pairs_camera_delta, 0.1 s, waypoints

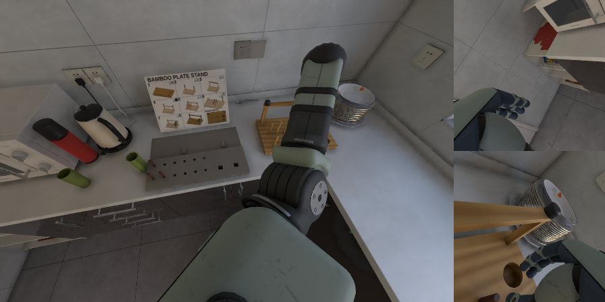R 451 -184 786, 0 55 84, 88 -40 26, 30, tips 13 18 104, 20 60 105, 6 61 105, -8 34 55. L -572 333 194, -1 55 84, 99 10 -6, 81, tips 13 10 103, 18 -89 104, 3 -89 105, -11 -90 102. Base. Head -48 56. Camera 1501, 0 -55 -83

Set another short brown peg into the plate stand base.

R: position x=-46 y=-6 z=-12 rotation rx=-0.2 ry=-3.7 rz=-5.5 grip=-1 middle middle_x=+0 middle_y=+0 middle_z=+0 ring ring_x=+0 ring_y=+1 ring_z=+0 | L: position x=+0 y=+0 z=+1 rotation rx=+0.0 ry=+0.2 rz=+0.2 | base forward=+0 left=+0 turn_left=+0.0 | head pan=+0.2 tilt=+0.0
